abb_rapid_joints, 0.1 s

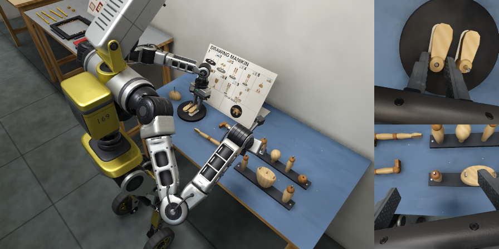R joints -34 43 55 133 -106 87 -11, 310 -417 223, 55 14 -82, 26 -97 0, 110. L joints 67 7 -87 61 -99 87 -125, 452 19 50, -24 0 -97, -2 100 1, 22. Torso joints 415. Base. Camera -257 -738 979, 45 53 -72, 75 -66 -1
T_ROB_R: MoveAbsJ [-33.8,43.1,55.0,133.0,-106.5,87.2,-11.2], vmax, fine, tool0;
T_ROB_R: g_MoveTo 110.0;
T_ROB_L: MoveAbsJ [67.1,7.0,-87.0,60.8,-99.1,87.2,-125.0], vmax, fine, tool0;
T_ROB_L: g_MoveTo 22.3;
Set_torso [415.0];
Set_base [0.0,0.0,0.0];

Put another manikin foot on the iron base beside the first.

T_ROB_L: MoveAbsJ [66.5,6.7,-87.3,60.1,-99.2,86.7,-125.5], vmax, fine, tool0;
T_ROB_L: g_MoveTo 0.2;
Set_base [-0.1,0.0,0.0];
